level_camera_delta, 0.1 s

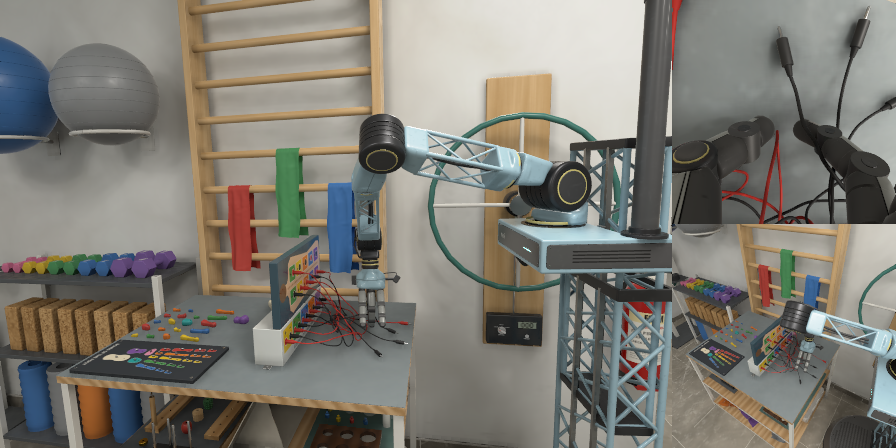R 102 540 1379, -1 99 -17, -5 -17 -98, 17, tips 0 -21 176, 30 125 157, 0 19 178, -30 124 157. Camera 1394, -1 15 99, 100 4 0

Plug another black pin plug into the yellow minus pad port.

R504468499500500500499t500500500i500500500m500500500r500499500
